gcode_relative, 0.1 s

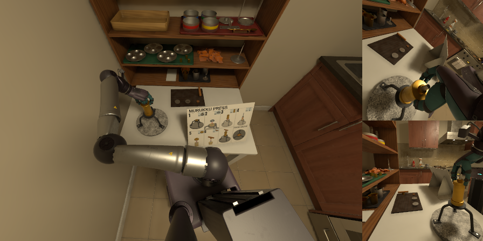R 543 198 245, 0 0 -100, -22 -98 0, 51, tips 14 12 125, 24 78 125, 6 78 126, -10 43 56, -22 42 51. Base. Camera 7 135 835, 49 -16 -85, -31 -95 0

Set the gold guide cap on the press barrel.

G91 G1 X0.0 Y0.0 Z0.0 A0.0 B0.0 C1.8 S52.8
M100 (thumb) -1.0 -2.2 0.0
M100 (index) 0.0 3.2 0.0
M100 (middle) 0.0 3.2 0.1
